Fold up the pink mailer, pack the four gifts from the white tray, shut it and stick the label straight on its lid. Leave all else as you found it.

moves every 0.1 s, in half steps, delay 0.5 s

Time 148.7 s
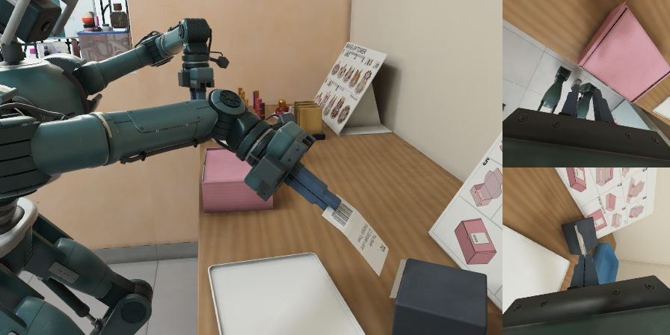C522 R526575397575557466552418476000e431541365 L465577529501599486548487413026e427540599

hold
hold
hold
R501502502
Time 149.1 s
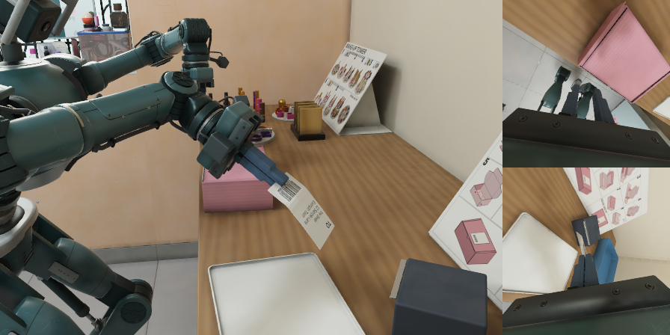C522 R510570405575557466551418476000e426541362 L465577529501599486548487413026e427540599

hold
hold
hold
R486502541501494502500e511482510 L541502488503516503500
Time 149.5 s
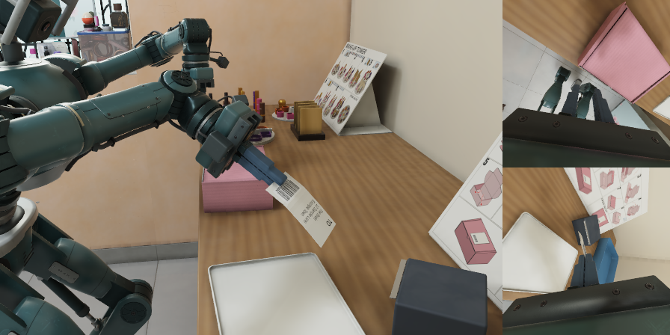C522 R510570405575557465552418476000e426541362 L465577529501599486548487413026e427540599

R473502582502486504500 L583504476510532507500
R471502596502484504500 L600506473510536508500
R469502597501484502500 L597506472509536509500
R467500598501482502500 L594508469509536509500e559494401
